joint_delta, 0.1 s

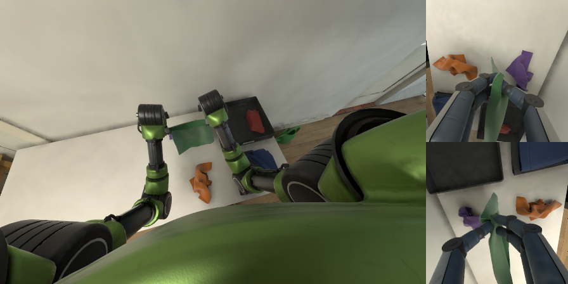R joints -19 9 124 -15 -96 -163, 505 -106 332, 0 0 -100, -100 8 0, 2, tips 0 -15 144, 12 4 145, -12 4 146. L joints -18 9 125 -15 -96 -164, 505 115 333, 0 0 -100, 100 9 0, 0, tips 0 6 145, 12 -3 147, -12 -3 147. Torso joints 771. Base. Camera 94 -16 955, 42 -12 -90, -26 -97 0

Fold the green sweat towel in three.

R498500499497501502498t500521491i500486493m500482491 L503498501503502499501t500476486i500519490m500520490 B499504500
